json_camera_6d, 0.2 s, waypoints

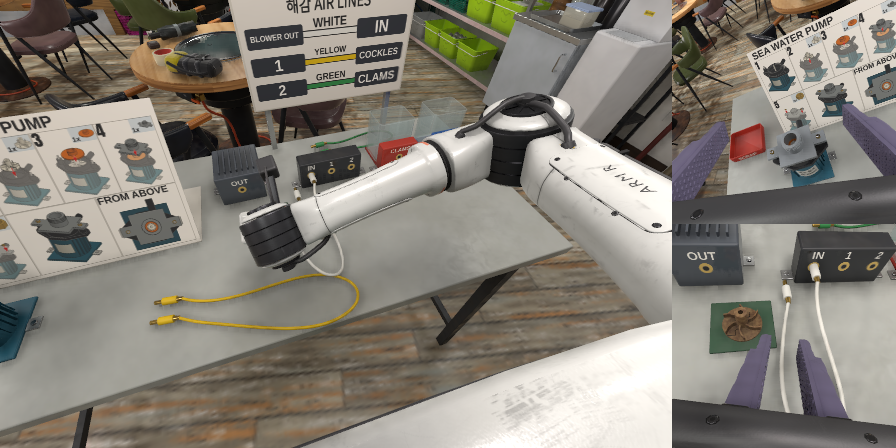R -86 -13 577, -6 -10 99, 100 -6 5, 29. L -534 47 163, -35 -28 89, 93 -1 36, 128. Base. Head -17 50. Camera 522, 0 -64 -77
{"right": {"position": [-0.086, -0.013, 0.577], "rotation": [-0.055, -0.993, -0.104, 0.997, -0.061, 0.054], "gripper": 0.029}, "left": {"position": [-0.534, 0.047, 0.163], "rotation": [0.095, -0.959, -0.266, 0.932, -0.008, 0.363], "gripper": 0.128}, "base": [0.000, 0.000, 0.000], "head": [-0.292, 0.880]}

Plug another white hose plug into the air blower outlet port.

{"right": {"position": [-0.088, -0.046, 0.604], "rotation": [-0.110, -0.985, -0.131, 0.986, -0.124, 0.108], "gripper": 0.033}, "left": {"position": [-0.534, 0.047, 0.163], "rotation": [0.095, -0.959, -0.266, 0.932, -0.008, 0.363], "gripper": 0.128}, "base": [0.000, 0.000, 0.000], "head": [-0.291, 0.880]}
